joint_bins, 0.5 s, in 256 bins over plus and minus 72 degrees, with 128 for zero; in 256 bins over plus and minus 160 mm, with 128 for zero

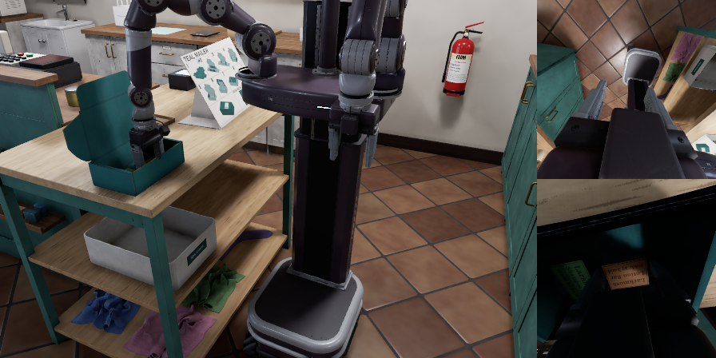R joints 45 52 14 108 -1 7 45, 313 -438 18, 0 -1 -100, -100 -2 0, 80. L joints 4 26 -2 128 -1 34 -3, 361 208 200, -11 0 -99, 0 -100 0, 70. Torso joints 829. Base. Camera 1185 407 602, -78 -39 -49, -44 90 0

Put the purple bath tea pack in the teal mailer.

135 98 126 150 134 140 120 210 128 128 128 128 128 128 128 189 128 128 128 128
